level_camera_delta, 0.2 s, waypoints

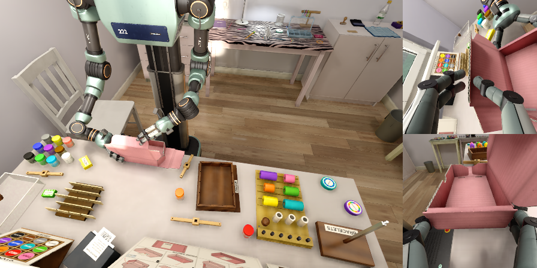R -373 792 613, 89 44 -15, -17 0 -99, 115, tips 0 -66 146, 12 66 147, -12 66 147. L -241 633 532, -82 43 -39, 12 78 61, 12, tips 0 14 145, 12 -15 147, -12 -15 146. Base. Camera 817, 1 74 67, 100 -1 0

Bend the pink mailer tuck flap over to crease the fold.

R501500501500500501485t500524503i500479504m500480503 L533486511503500500532t500517500i500485499m500483500 B500500500
